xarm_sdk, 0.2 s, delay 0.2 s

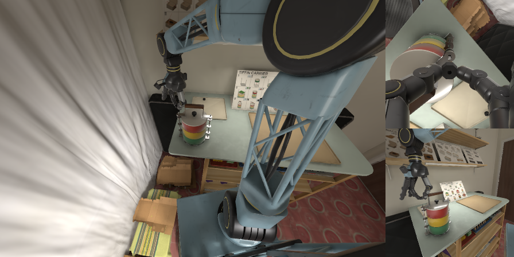R 585 171 270, -1 0 -100, 90 44 -1, 18, tips 0 -23 175, 30 102 174, 0 19 178, -30 97 176. Base. Camera 18 189 697, 66 -12 -74, -18 -98 0
arm.set_servo_cartesian([585.2, 171.4, 269.7, -179.6, -0.2, 116.3])
arm.set_gripper_position(103)
arm.move_thumb(0.0, -22.5, 175.4)
arm.move_index(30.3, 101.5, 174.2)
arm.move_middle(0.0, 19.3, 177.5)
arm.move_ring(-30.3, 97.1, 175.7)
base.move(0.0, 0.0, 0.0)

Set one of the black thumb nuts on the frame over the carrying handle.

arm.set_servo_cartesian([584.7, 169.4, 241.4, -180.3, -0.3, 116.3])
arm.set_gripper_position(20)
arm.move_thumb(0.0, -12.2, 171.8)
arm.move_index(30.3, 107.6, 170.1)
arm.move_middle(0.0, 2.6, 171.4)
arm.move_ring(-30.3, 96.8, 175.9)
base.move(0.1, 0.0, 0.0)
